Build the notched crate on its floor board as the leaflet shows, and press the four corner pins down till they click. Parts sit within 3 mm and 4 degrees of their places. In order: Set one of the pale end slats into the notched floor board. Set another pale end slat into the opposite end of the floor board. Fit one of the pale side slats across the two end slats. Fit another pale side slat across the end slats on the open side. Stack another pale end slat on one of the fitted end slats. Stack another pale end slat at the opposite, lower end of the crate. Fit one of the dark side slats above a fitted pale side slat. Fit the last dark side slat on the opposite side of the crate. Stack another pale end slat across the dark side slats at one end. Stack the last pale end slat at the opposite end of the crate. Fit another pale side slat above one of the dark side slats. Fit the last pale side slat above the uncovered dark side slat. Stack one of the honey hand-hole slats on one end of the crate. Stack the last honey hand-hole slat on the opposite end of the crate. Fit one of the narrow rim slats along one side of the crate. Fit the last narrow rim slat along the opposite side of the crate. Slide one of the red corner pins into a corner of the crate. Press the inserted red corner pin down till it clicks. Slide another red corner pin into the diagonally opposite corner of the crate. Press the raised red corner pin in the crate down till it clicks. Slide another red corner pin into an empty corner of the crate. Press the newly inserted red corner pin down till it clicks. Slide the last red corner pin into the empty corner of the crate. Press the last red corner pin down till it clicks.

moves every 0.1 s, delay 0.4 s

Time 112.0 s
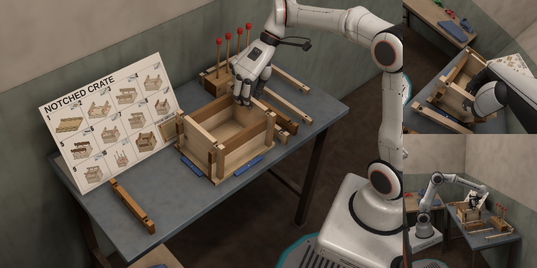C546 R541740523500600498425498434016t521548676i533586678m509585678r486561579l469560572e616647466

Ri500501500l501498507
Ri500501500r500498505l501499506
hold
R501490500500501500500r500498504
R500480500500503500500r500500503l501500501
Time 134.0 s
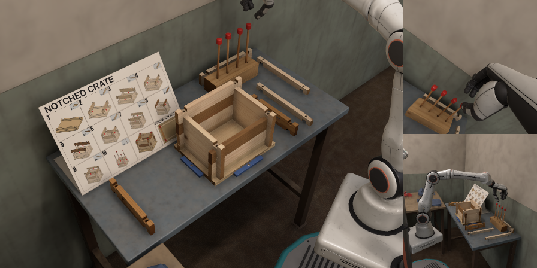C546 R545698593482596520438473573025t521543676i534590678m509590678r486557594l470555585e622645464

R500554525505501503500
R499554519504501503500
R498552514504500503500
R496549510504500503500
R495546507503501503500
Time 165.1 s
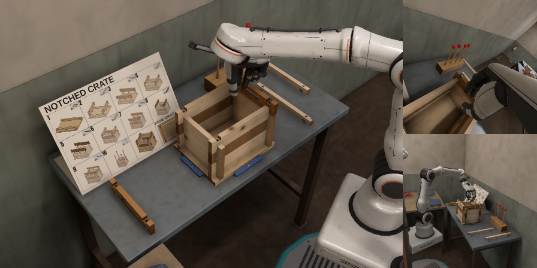C546 R527717511500600503539497592026t521542677i533590678m509590678r486557594l469555584e617643445

R472511474499471501500
R472511474499472502500
R472512474499472502500
R471512474499471502500
R472513474499471501500
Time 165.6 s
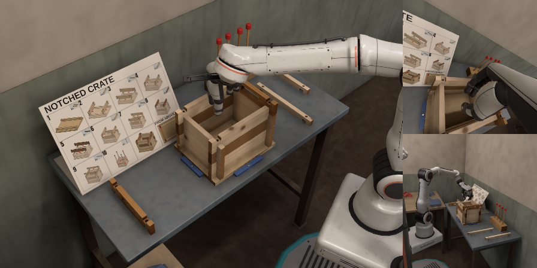C546 R511723497501600501486499599026t521542677i533590678m509590678r486557594l469555584e620643443

R472513474499472501500
R472513475499472502500
R472514476499472502500
R472514476499472501500
R472514475498472501500
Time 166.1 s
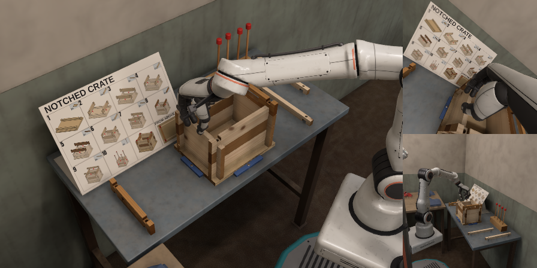C546 R495730482501600500437500578026t521542677i533590678m509590678r486557594l469555584e619643443

R472514476498472501500
R473514477498473502500
R474515477498473502500
R474515476498473501500
R473516476498473501500
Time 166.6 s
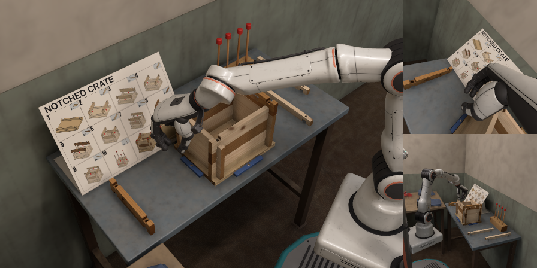C546 R479738468502600500406502535026t521542677i533590678m509590678r486557594l469555584e610645444

R472516475498472501500
R473517475498472501500
R474518476498472501500
R477517479498475501500
R481516483498479501500
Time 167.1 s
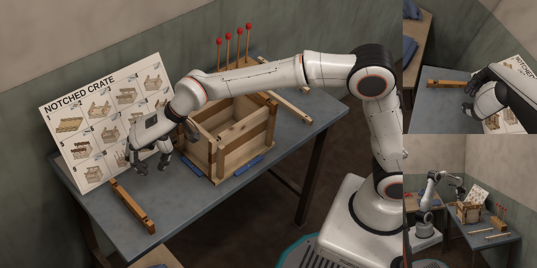C546 R464746455502600501401503484026t521542677i533590678m509590678r486557594l469555584e593651448

R489516490498487501500
R496516496498494501500
R500510500
hold
hold
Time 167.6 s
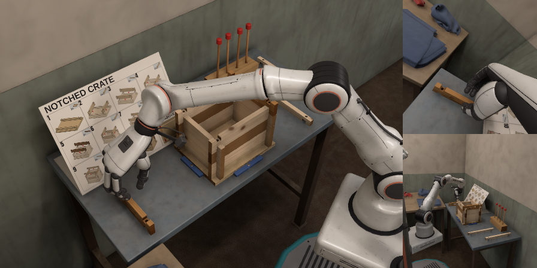C546 R451755443502600501420503439026t521542677i533590678m509590678r486557594l469555584e572666450

hold
hold
hold
R502498501
hold
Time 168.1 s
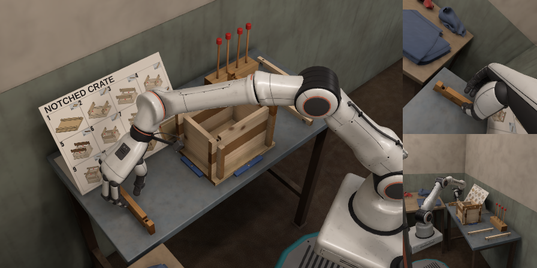C546 R450760442502600500424501435026t521542677i533590678m509590678r486557594l469555584e569669451

hold
R502499500
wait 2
R501510500
R501519499t500503500i500498500m500497500
R501516499t500505500i500496500m500494500
R500505500t500505500
R501500500t500504500i500496500m500494499
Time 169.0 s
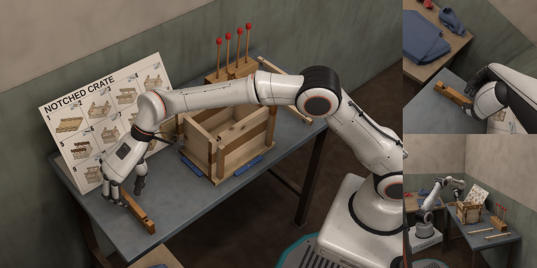C546 R450760442502600499424501435026t521542677i533590678m509590678r486557594l469555584e570668451

Rt500504500i500496500m500494499
Rt500504500i500496500m500498500
Rt500499500i500496500m500501500
Rt500502499i501500500m500498499
Rt501512496i499496498m500493497r500501497l501501498
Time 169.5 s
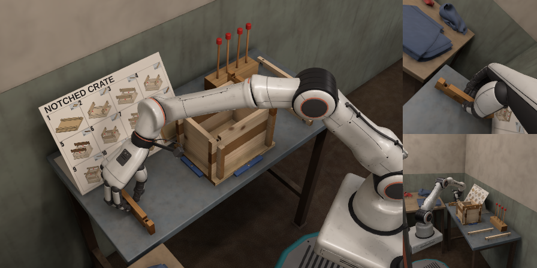C546 R450766441502600499424501435016t521548677i533586678m509584678r486557594l469555584e568670451

Rt502523493i498492497m499489496r500500496l501501496
Rt503529490i498488495m499487494r500500496
R502497501t502527490r500500496l501501496
R504487503i498487496m499487494r500500496l501501497
R507475506r500500496l501501497
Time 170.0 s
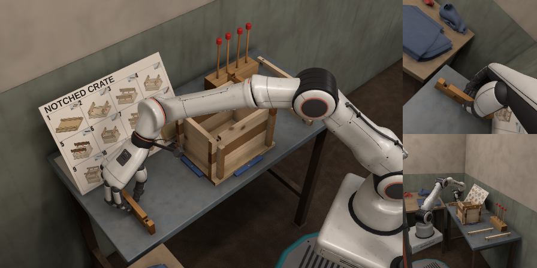C546 R450766441502600499424501435013t522549677i534583678m509582678r486557593l470555584e568670451

R515465513r500501496l500501497
R522462519
R528460525i498487495r499501496l500501497
R532459529
R534458531r499501497l500501497
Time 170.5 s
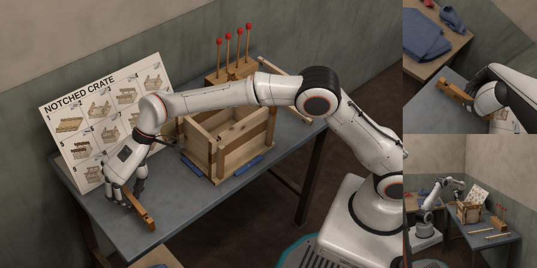C546 R451761442501600499424501435010t522551676i534583678m508582678r486557587l470557578e570668451

R534460531500499499500
R535462532500499499500r500502498l500501499
R536463533
R537464534
R537466534499499499500r500502499
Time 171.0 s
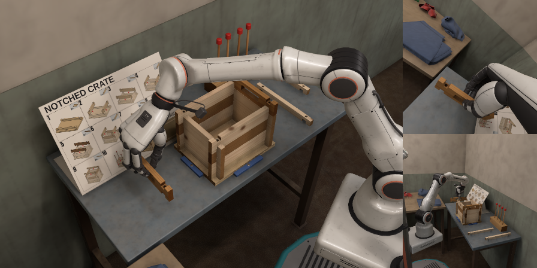C546 R465740456500600499424500435010t522551676i534582678m508582678r486558582l469559574e585656454

R539468535
R539472536
R535482532
R529494527
R518506516
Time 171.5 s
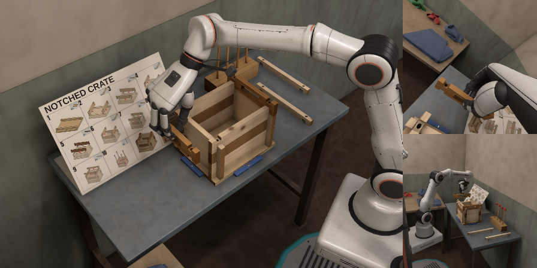C546 R482722471499600499424499435010t522551676i534582678m508582678r486560580l469560572e600649456

R508513506
R502511500
hold
R501499500
hold
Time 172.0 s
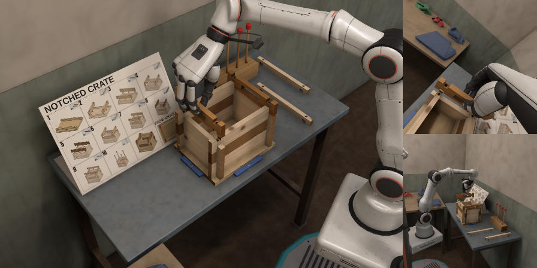C546 R500714488499600498425498434010t522551676i534582678m508582678r486561579l469560572e608647457

hold
R501501500
R501503501499499501500
R501505501499499502500
R501505501
R501504500
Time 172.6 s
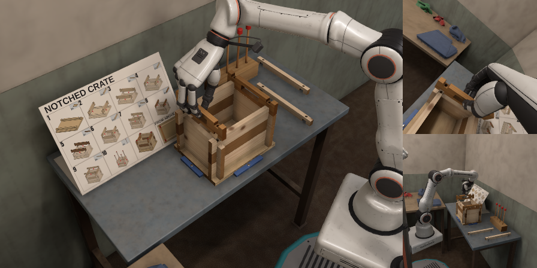C546 R500717488500600498425499434010t522551676i534582678m508582678r486561579l469560572e607647458

R501504500
R501504500
R501504500t502525491i497487495
R501504500
R501504499
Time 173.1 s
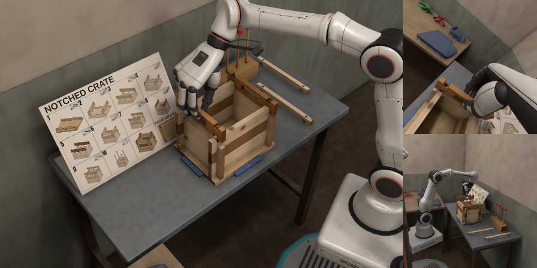C546 R500719489499600497425497434010t522551676i534582678m508582678r486561579l469560572e607647458

R501504499
R501504500
R502504500
R502504500
R501504500
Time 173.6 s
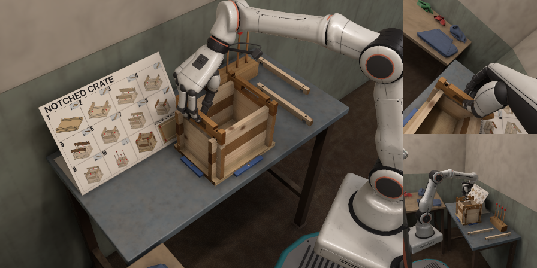C546 R500723489499600497425497434010t521551676i533582678m508582678r486561579l469560572e607647458

R501503500t501514496i499493498m500492497
Rt500501500i500499500m500499500
R501500500t500499500i500501500m500501500
Rt500499500i500502500m500502500
Rt500499499m500502499
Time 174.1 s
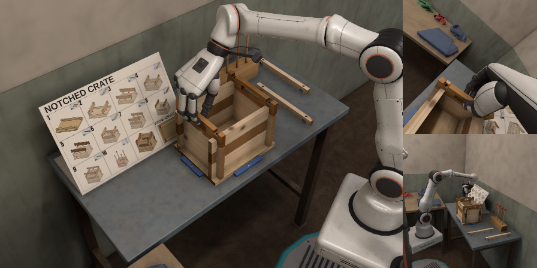C546 R500725489499600497425497434010t521551676i533582678m508582678r486561579l469560572e606647458

Rt500498500i500503500m500503500
Rt500494500i500505500m500506500r500499502l500499502
Rt500495500r500497509l501497507
Rr500498506l500498505
Rr500496506l501498507
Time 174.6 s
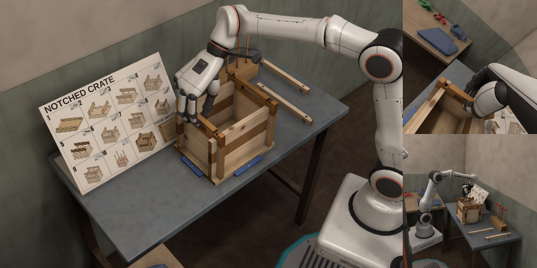C546 R500726489499600497425497434016t521548676i533585678m508585678r486561579l469560572e606648458

Rr500497505l500500504
hold
Rr500500503l500500502
Rr500501502l501499503
Rr500501502l501499501
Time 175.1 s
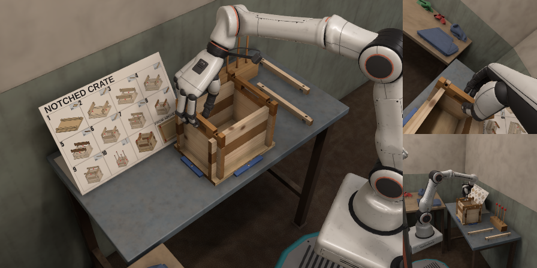C546 R500726489499600497425497434026t521543676i533590678m508590678r486557588l469556580e606648458

R502493500l501499501
R503481501
R510473507r500501501
R523475519
R536482531
R543488538
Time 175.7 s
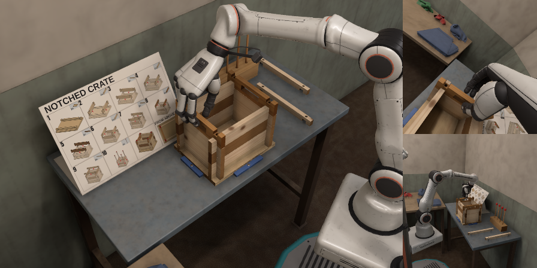C546 R500724489499600497425497434026t521543676i533590678m508590678r486556593l470556584e606647458

R547492541500501499500
R547496541500501498500
R547500541
R548503542
R547507541500500498500
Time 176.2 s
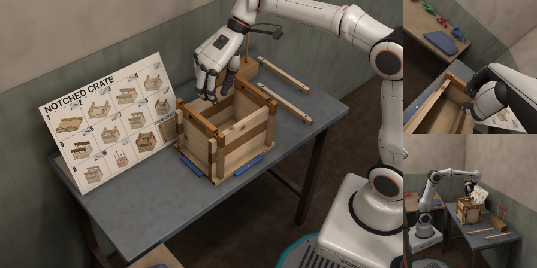C546 R515714503497600497425496434026t521543676i533590678m508590678r486557594l470555584e612646459

R546510541
R546514540501500497500
R545519540
R543524538
R541529536
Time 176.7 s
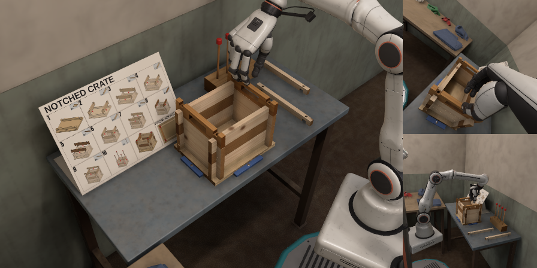C546 R540715525498600497424496435026t521543676i533590678m508590678r486557594l470555584e617646464

R538535534501501498500
R535543531
R529548525
R523554519
R515554513501500499500
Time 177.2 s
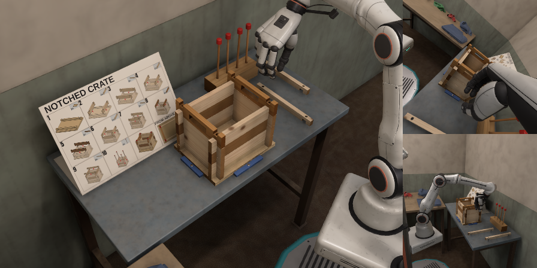C546 R561725544499600497424497435026t521543676i533590678m508590678r486557594l470555584e620650475

R509549507
R505539503
R501528500
R500517499
hold
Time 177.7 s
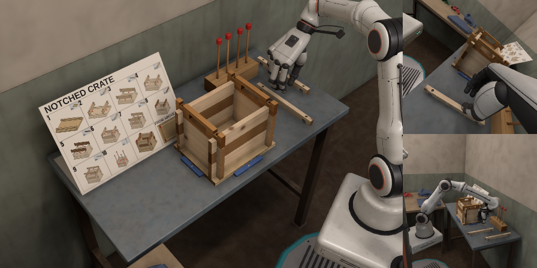C546 R576754557500600497424498436026t521543676i533590678m508590678r486557594l470555584e621656488

R500500499
hold
hold
hold
hold
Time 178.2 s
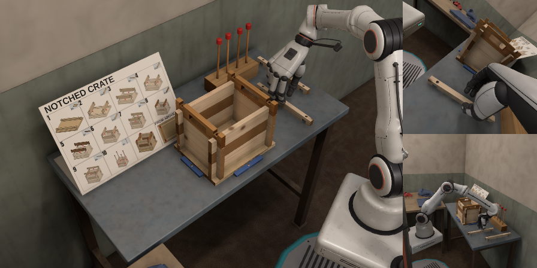C546 R577765558501600498424499436026t521543676i533590678m508590678r486557594l470555584e620660492

R500499498
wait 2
R500500499
hold
R500501499
R500511499
R500522499501501499500t500501500i500498500m500497500
R500519500t500504500i500495500m500495500
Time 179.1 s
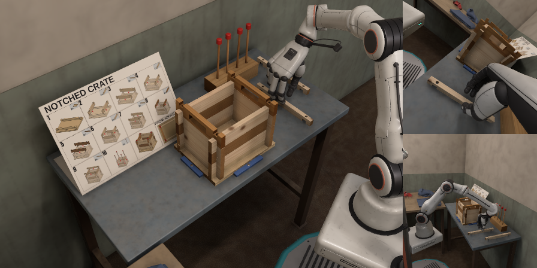C546 R577765558500600498424499435026t521543676i533590678m508590678r486557594l470555584e620659492

R500507500i500495500m500495500
R500500499t500504500i500495500m500495500
Rt500503500i500495500m500495500
Rt500503501i500494500m500495500
Rt500499500i500494499m500499499
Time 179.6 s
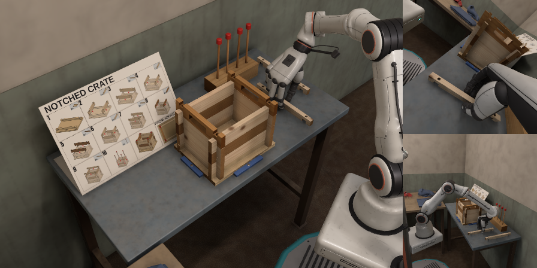C546 R576772558502600499423500436022t521544676i533588678m508588678r486557594l470555584e619661494

Rt501509497i499496498m500496497r499500499l500500499
R501500499t502520493i498493497m500492496r499500496l500500497
Rt503529490i498490496m500488495l501501496
Rt503526491i498488496r500500496l501501496
R500497499t503526491i498487495m499487494r500500496l501501496
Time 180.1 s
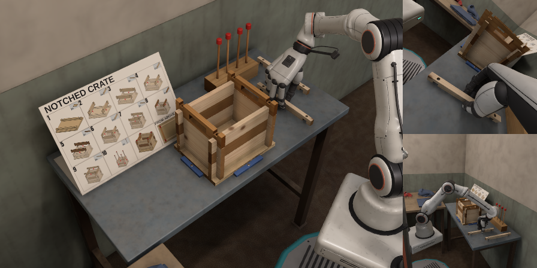C546 R576772558501600499423500436014t521546677i534581679m509582678r486557594l470555584e619661494

R500487499500503500500r500501496
R500475499500507500500r500501496l500501497
R499461498500512501500r500501496l500501497
R497452497500517501500
R494445495500520500500r500501496l500501497
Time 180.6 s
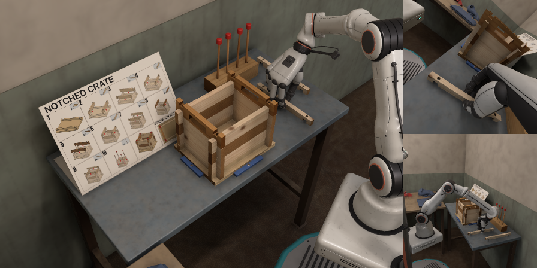C546 R576772558501600499423500436010t522549676i534581678m510581677r486557588l470557579e619661494

R490441493500522500500
R485442491500522501500
R480444488500523501500r499502498l500501499
R474448485500523501500
R468452482501523501500
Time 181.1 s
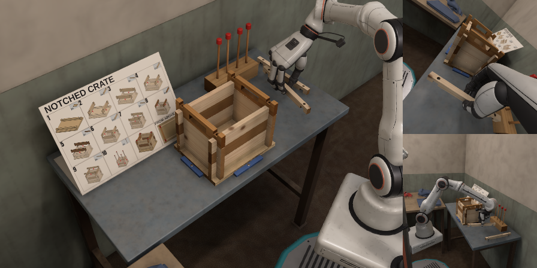C546 R575751557501600499409500458010t522549676i534580678m509581677r486558583l469558575e623652481

R462459478501523501500
R457466476500522501500
R454475475500522501500
R453482474501521501500
R455489475501520501500
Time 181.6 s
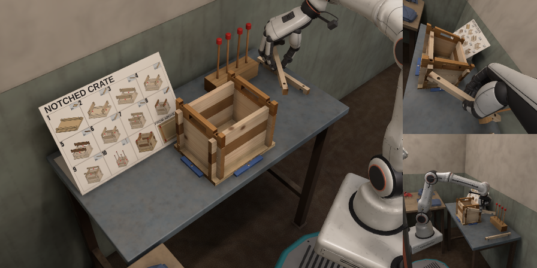C546 R564725551500600498400500496010t522549676i534580678m509581677r485560580l469560573e627644459

R457495477501518502500
R458499478501517502500
R460503479501517501500
R460506479501517501500
R461509479501516501500
